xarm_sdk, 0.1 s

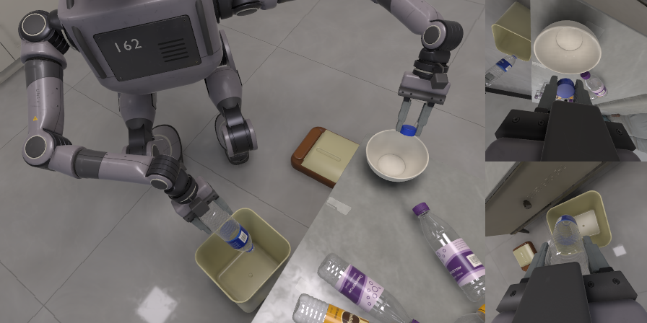R 497 65 500, 24 37 -90, 43 -87 -25, 61. L 430 560 621, 47 -31 -83, 55 83 0, 32. Camera 883 156 1346, -54 0 -84, 18 98 -11
right.set_servo_cartesian([496.8, 64.9, 500.0, -164.5, -21.5, 20.3])
right.set_gripper_position(553)
left.set_servo_cartesian([430.0, 559.6, 621.2, -179.9, 34.1, 146.5])
left.set_gripper_position(289)

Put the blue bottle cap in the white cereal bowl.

right.set_gripper_position(513)
left.set_servo_cartesian([430.3, 559.2, 620.7, -179.8, 34.1, 146.5])
left.set_gripper_position(1)
